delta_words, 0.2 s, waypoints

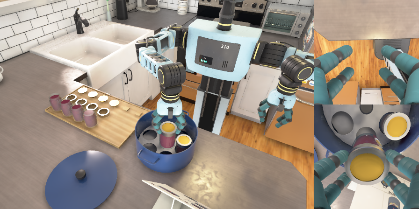R 43 532 516, 0 100 -1, 100 0 1, 47, tips 19 -31 130, 19 32 131, -19 33 131, -19 -31 131. L 442 534 563, 0 100 0, -85 0 52, 38, tips 18 27 131, 19 -27 131, -19 -27 131, -19 27 131. Base. Camera 754, 0 64 77, 100 -1 0

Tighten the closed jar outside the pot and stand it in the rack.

R left 2 down 48 near 1 tipaway 0 close 15t500529491i500457481m500457481r500541481 L right 0 tipaway 0 close 1t500500500i500499500m500500500r500500500 B500500500
